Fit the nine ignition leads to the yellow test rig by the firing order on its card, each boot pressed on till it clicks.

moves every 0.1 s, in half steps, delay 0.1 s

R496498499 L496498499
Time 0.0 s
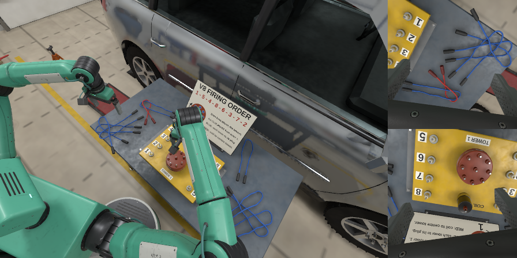C559 R503668331499600499406499534110e522619241 L413661376499600500406499533110e321622372

R496494499 L496494499
R499480499e500482506 L497482497e503484503
R499464499e501464504 L499466499e503466503
R497450497e499452504 L497450497e501456501
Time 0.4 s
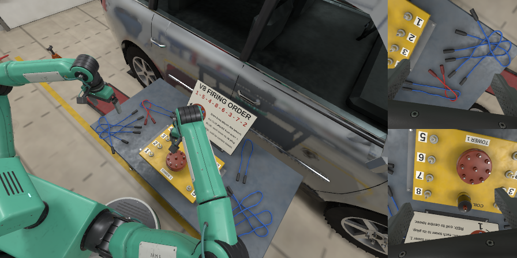C559 R503665331499600499406499533110e522618241 L413659376499600500406499533110e321621372

R496444496e496452504 L496444499e503456500
R496446499e497454506 L496446499e503458500
R497452500e498456507 L496454499e503458500
R497458500e500458506 L499460499e503460503
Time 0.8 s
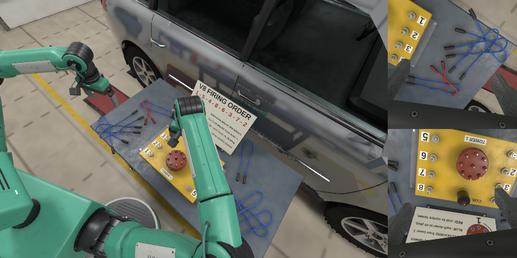C559 R503654331499600499406499534110e521608241 L412648376499600500406499533110e321611371

R496458499e500458506 L499460499e503460503
R497462497e501458504 L497462497e501462504
R497472497e504464504 L494472497e499468504
hold
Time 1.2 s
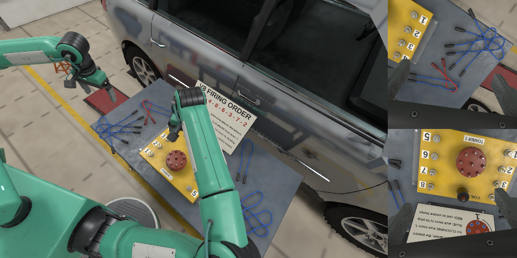C559 R503646331499600499406499534110e522599241 L413640376499600500406499533110e322602371

hold
hold
hold
hold
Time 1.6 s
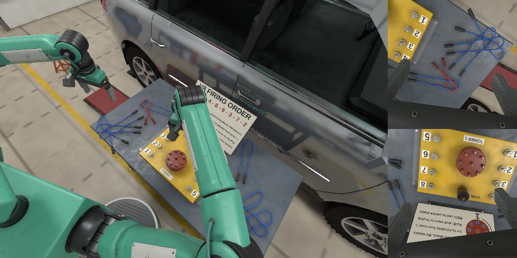C559 R503646331499600499406499534110e522597241 L412639376499600500406499533110e321600372

B500499498
B499495488
L499498499 B497488472
B495480456
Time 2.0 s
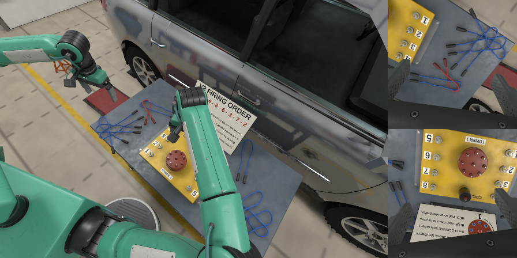C559 R505645328499600499407500536110e522597239 L415639375500600500406500535110e323600372

B493474443
B492470435
B492469432
B493471435
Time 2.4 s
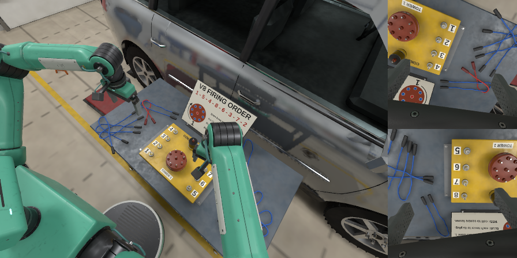C559 R523646303499600499413499549110e527597210 L442639362499600500413499549110e351600373

B493475443
B495481455
B497487470
hold
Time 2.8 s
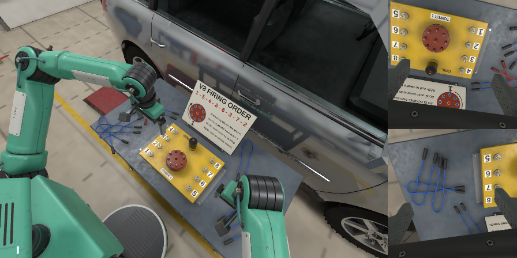C559 R540646269499600500423499564110e526597180 L470639342499600501423499564110e380600370

hold
hold
hold
hold
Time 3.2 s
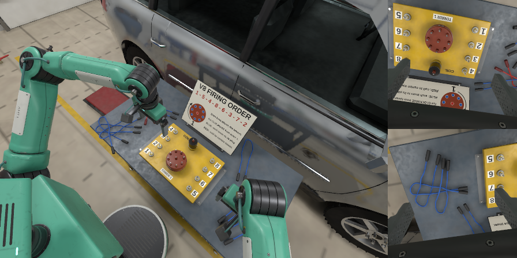C559 R540646268499600500424499565110e526596177 L470639342499600500423499564110e384600370

L501498494
E510500
R495498502 E535500
E566500
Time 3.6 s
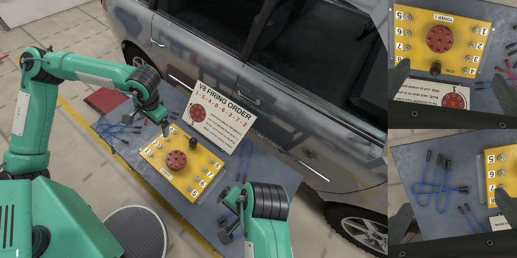C559 R540646267499600500424499565110e526597176 L471639341499600500424499564110e384600370

E587499
E588499
E565499
hold
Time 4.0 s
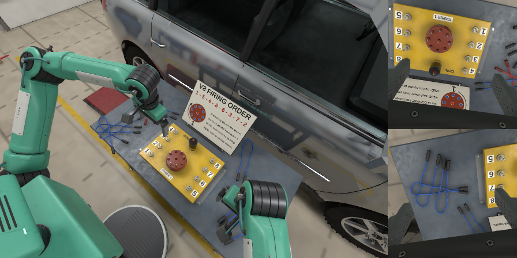C559 R540646268499600500424499565110e526597176 L471639341499600500423499564110e384600370

hold
hold
hold
hold
L496498498
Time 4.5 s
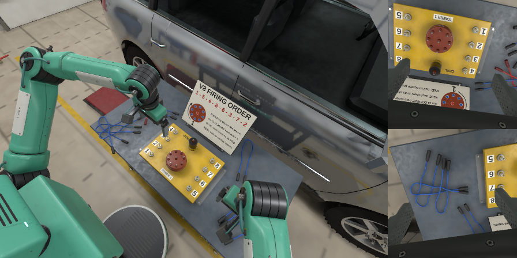C559 R540646268499600500424499565110e526597176 L471639341499600500423499564110e384600370

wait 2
R500498497502504499500
R508500491503510500500
R513504484506516501500
R518506478507522499500
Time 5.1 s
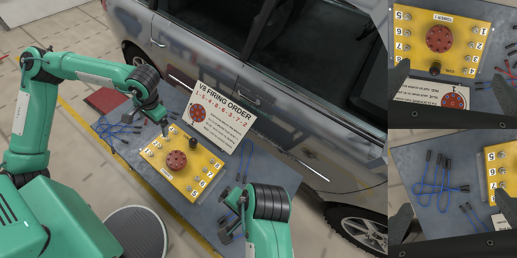C559 R541646267499600501427498568110e526597175 L471639341499600500423499564110e384600370

R524508472510528500500
R529514469511534501500e498526460
R530520467513538503500e498532457
R532524466515542503500e500542453
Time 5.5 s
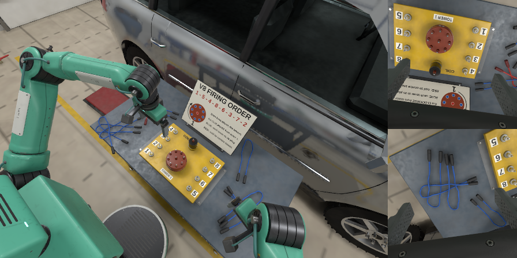C559 R547649261499600509444492582110e526603167 L471639341499600500423499564110e384600370

R534530466517546504500e503552451
R533536468518548509500e506560451
R530544473520550512500e509568454
R526552481520552515500e511578457
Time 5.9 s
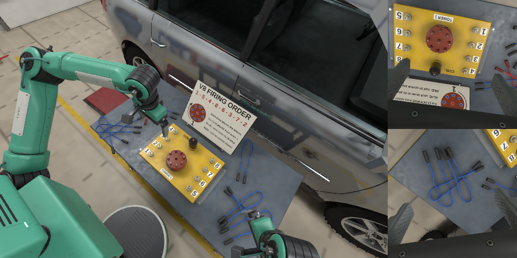C559 R555657254499598522475479594110e526614156 L471639341499600500423499564110e384600370

R519558492520552517500
R512560505521550519500
R505562519521548522500e520592483
R494564534522546526500e526604494
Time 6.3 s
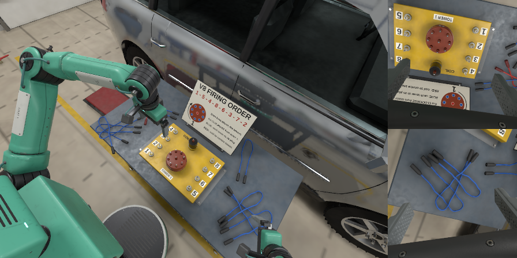C559 R559670254497593537515464592110e529632148 L471639341499600500423499564110e384600370

R487564550521542529500e532604510
R474558566520538530500e536600522
R461552582518536532500e539600538
R448542595517530533500e541594552 Le502500499
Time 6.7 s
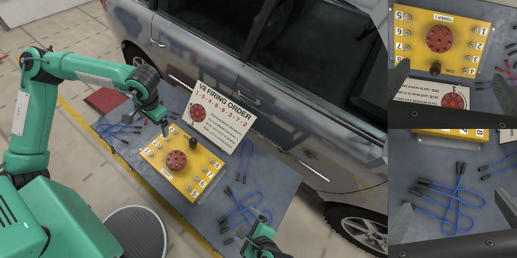C559 R556683266491585552549458576110e534653149 L471639341499600500423499564110e384600370

R436534602517526533500e542584566
R424520609515522531500e542572579
R414512610513518531500e541558588
R403502609510514531500e541542596
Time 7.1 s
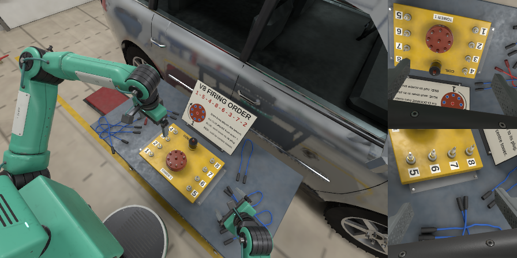C559 R542690289482575563571465561110e543671162 L471639341499600500423499564110e384600370

R395494602509510529500e536534597
R387488596507506528500e533518603
R385486587505504525500e529508604
R383484576502502522500e524496602
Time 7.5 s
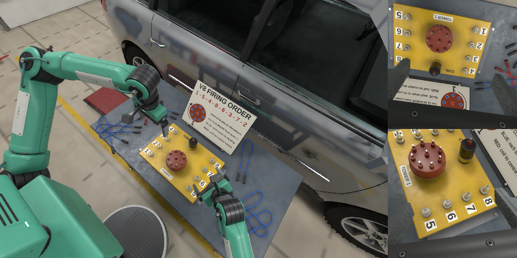C559 R520689310472568568581478555110e551678182 L471639341499600500423499564110e384600369

R383484563500502518500e521486597
R389484551500500516500e516478588
R394486541499498514500e510474585
R402490532497498513500e505470581
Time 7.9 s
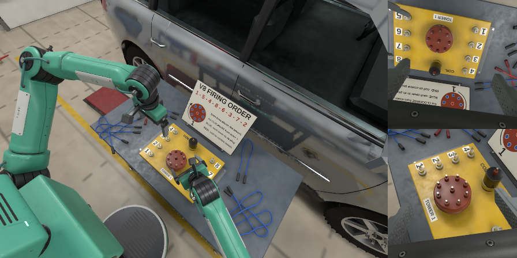C559 R496686324464564568583489554110e556675203 L471639341499600500423499564110e384600369

R411494524495498509500e505468571
R420496517495498507500e501466564
R431496510497498505500e499470552
R443498506497498505500e496474545
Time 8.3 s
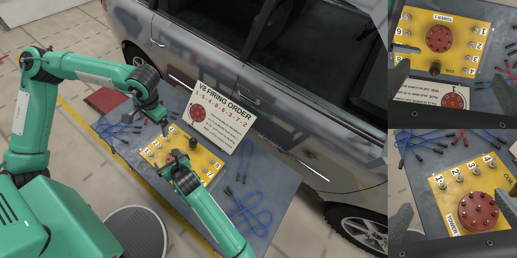C559 R479685328459564565583496556110e557668219 L471639341499600500423499564110e384600369

R453500503495498504500e497476537
R464500501e496482529
R474502500498500501500e497488521
R484500500e499490508
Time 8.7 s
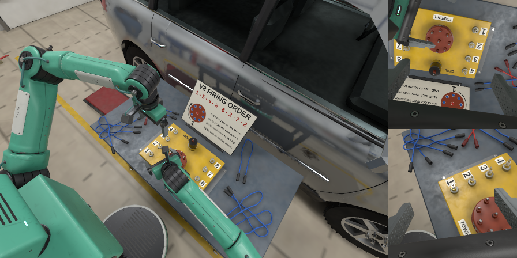C559 R470685329457564563583499556110e557662226 L471639341499600500423499564110e384599370

Re501498502
hold
hold
hold
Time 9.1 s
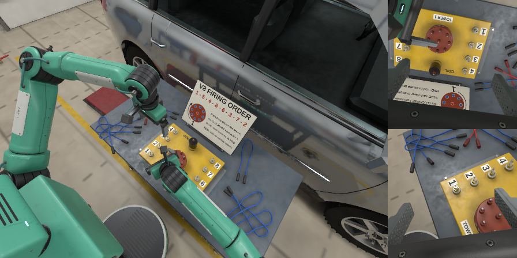C559 R469686329457564563583500556110e556661228 L471639341499600500423499564110e384600369

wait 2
R496498498
R495496497
hold
R496498498
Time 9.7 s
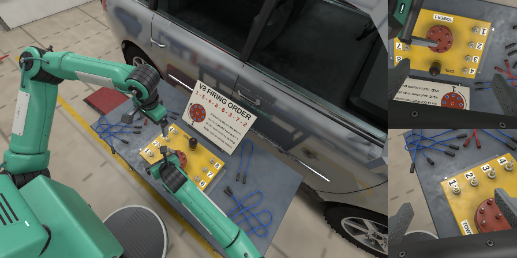C559 R468685329457564563583500556110e556661228 L471639341499600500423499564110e384600369

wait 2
L485498510500500500460
L472500523500496500460
L459516539502478499460
L451536551505458496460
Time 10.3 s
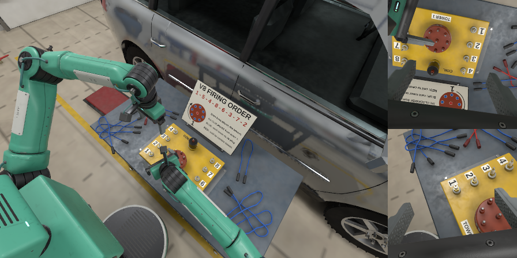C559 R469685329457564563583500556110e556661228 L468639344499600500423499564084e381601371

L446554557505446496462e434518524
L443564560503442495500e430520522
L444568561505442493500e431524520
L447570562506442495500e437528518
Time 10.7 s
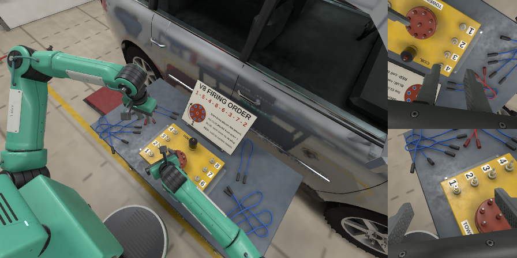C559 R468685329457564563583500556110e556661228 L458650355501600503405500532032e367604375

L450572562505442496500e446528516
L451572564506442495500
L453570562506442495500
L454572561507442496500
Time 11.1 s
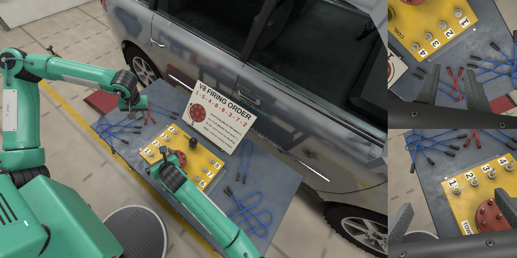C559 R468685329457564563583500556110e556661228 L449664368503600507400503495032e354610379

L457572561507440496500
L460570559507440496500e477522506
L462566557509440498500
L465564555510442500500
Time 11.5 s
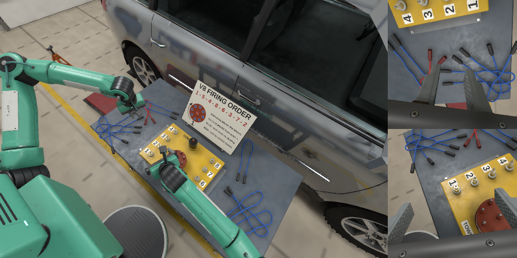C559 R468685329457564563583500556110e556661228 L439682383501599514415508449032e346616381

R499498498 L468564552508442501500
L471562553508440501500e506532516
L472558551507440502500e511540520
L474558547507440505500
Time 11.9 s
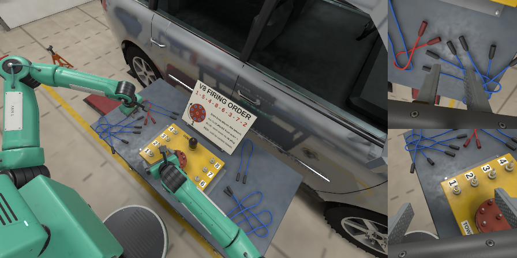C559 R468685329457564563583500556110e556661228 L433694393495598518440512421032e345621383

L477554545505440506500e522538518
L480552542505442506500e524546519
L482550538502442506500
L485548536501442507500
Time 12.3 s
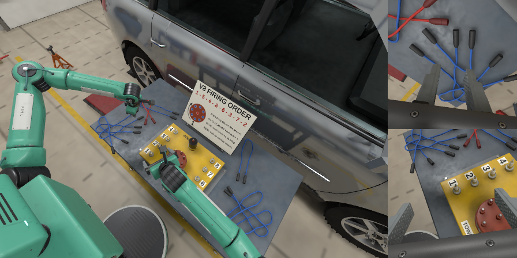C559 R468685329457564563583500556110e556661228 L428706404483597518479514403032e348630387

L490544535498440507500
L493544532498440507500
L495540528497442505500
L499538524494442505500
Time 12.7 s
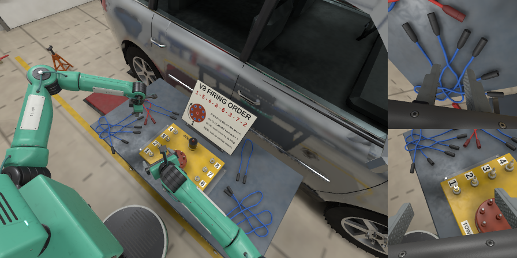C559 R468685329457564563583500556110e556661228 L425718413471596505527513405032e355636390

L503534523493442504500e543528508
L508534522493442504500e542530507
L511530520491442502500e539534507
L513528515490442500500e534538506
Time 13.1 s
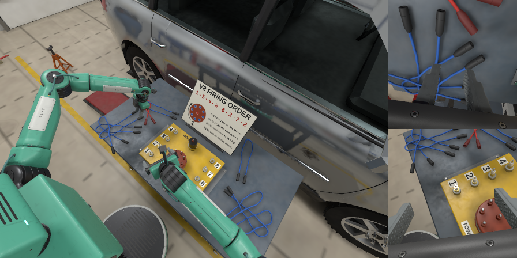C559 R468685329457564563583500556110e556661228 L426726419469594487564511424032e362642391

L514526514490442500500e531540506
L519524513490442500500e528538503
L523522512490440498500e527538504
L526520510492440496500e514536501
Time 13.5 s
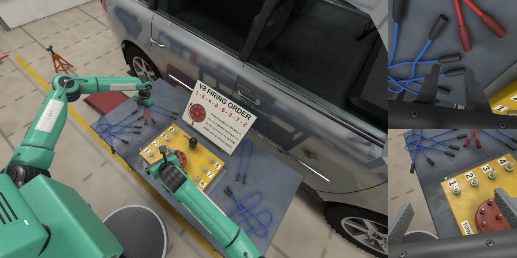C559 R468685329457564563583500556110e556661228 L429731422476592470588507453032e368649392

L526520507491442495500e508534501
L528520505491442495500e508530501
L531518506493440495500
L531520503493440495500
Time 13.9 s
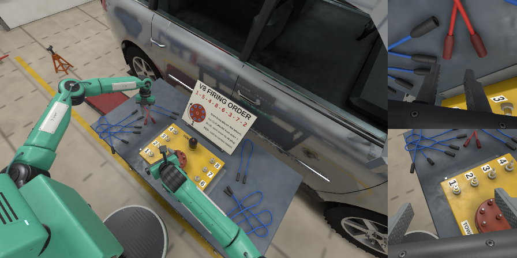C559 R468685329457564563583500556110e556661228 L436737425498590456600502500032e369656393

L528522500493442495500
L526524497493446495500
L520520496496456495500
L510518497497468497500
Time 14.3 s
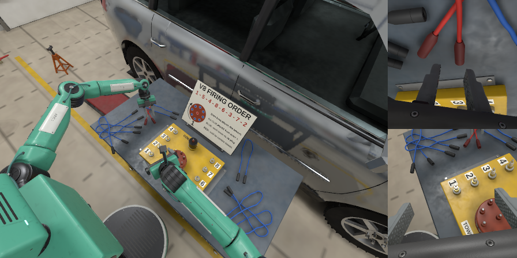C559 R468685329457564563583500556110e556661228 L442742425520587455591501541032e365660393

L505508496499484498500
L500500497500494500500
hold
hold
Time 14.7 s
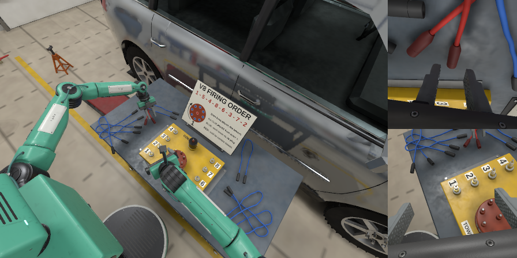C559 R468685330457564563583500556110e556661228 L444745425527586457584500554032e362661393

L500498497
hold
L499498496
L499496496
L499496496
hold
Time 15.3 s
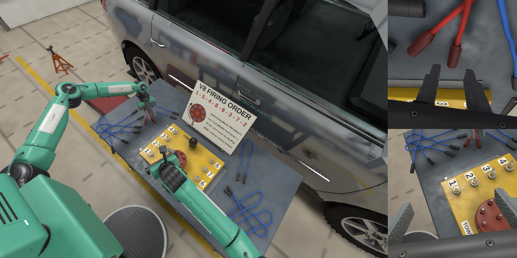C559 R468685329457564563583500556110e556661228 L444745425527586457584500554032e362661393

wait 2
L502504496504498502500
L504514492507498502500
L505528491507498502500
L505538491
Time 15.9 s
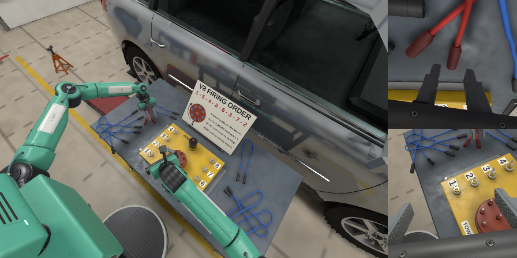C559 R468685330457564563583500556110e556661228 L444746424527587459584500555032e362661393

L502536493
L502528496
L500514497
L500504497500500500468
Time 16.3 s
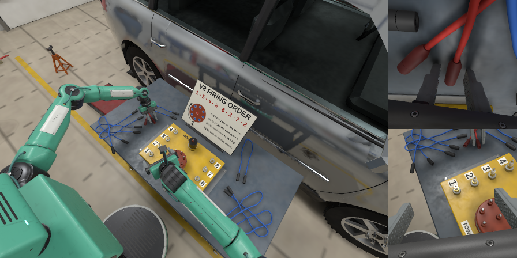C559 R468685330457564563583500556110e556661228 L445753423526588461583500556032e364664393

hold
hold
hold
L502502499
